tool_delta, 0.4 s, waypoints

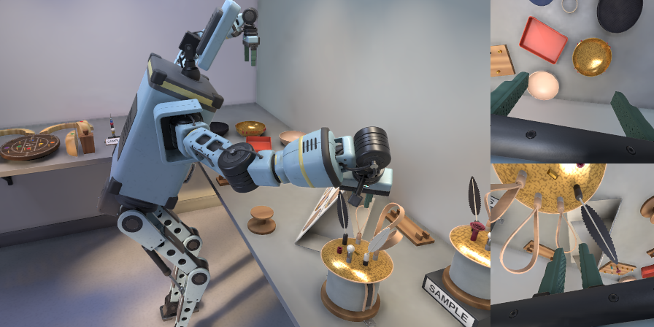R 294 494 801, 14 89 44, -96 1 28, 19. L 26 352 1872, 0 100 0, -26 0 97, 110. Base. Camera 774, 0 44 90, 100 -1 0

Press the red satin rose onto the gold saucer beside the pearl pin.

R417540511495509491500 L500500500
